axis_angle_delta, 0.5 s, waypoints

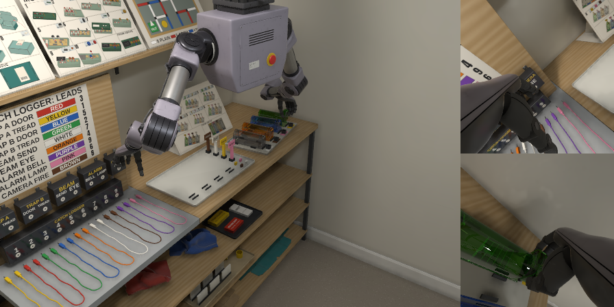R 325 -655 83, -20 4 -98, 11 -99 -7, 39, tips 14 19 124, 24 81 126, 5 65 123, -13 69 121, -33 69 109. L 246 377 204, 0 0 -100, -100 0 0, 96, tips 15 12 123, 26 -105 124, 5 -106 125, -16 -106 122, -40 -102 103. Base. Camera -1077 1075 1060, 64 -59 -49, -69 -73 -2

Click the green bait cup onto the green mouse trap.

right position: 0.1 -0.4 -1.5; rotation: -0.95 0.27 0.13 0.1; gripper: 2.4; thumb: 0.4 2.2 -0.5; index: -0.2 -2.2 -0.4; middle: 0.0 0.0 0.0; ring: 0.0 0.0 0.0; little: 0.0 0.0 0.0
left position: 0.0 0.0 0.0
base: 0.0 0.0 0.0
